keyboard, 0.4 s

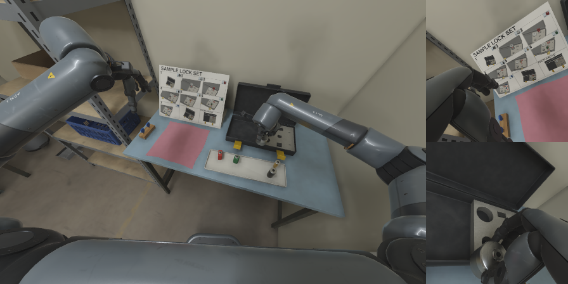R 245 528 445, -1 100 0, 73 1 68, 44, tips 16 15 124, 26 75 125, 6 75 125, -13 42 57. L -255 300 426, 0 100 0, -4 0 -100, 96, tips 17 13 122, 29 -106 123, 6 -107 125, -18 -107 121. Base. Camera 645, 0 79 61, 100 0 0

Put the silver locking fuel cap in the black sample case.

R> d47 r1 w76 e6 x14
